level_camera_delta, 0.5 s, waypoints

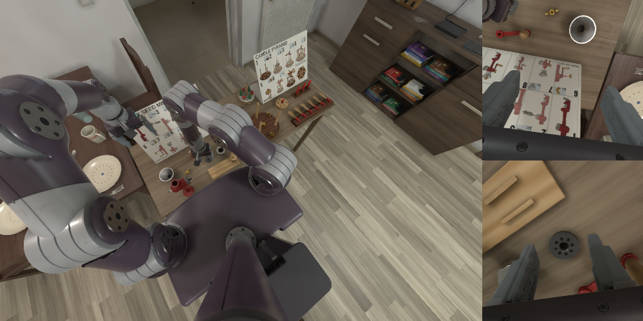R -199 854 344, 6 100 -5, -98 5 -17, 58. L -392 554 312, 0 100 0, -83 0 -56, 94. Base. Camera 913, 0 93 36, 100 0 0

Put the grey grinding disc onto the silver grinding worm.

R502512517505515505500 L500500500500500500500 B500500500
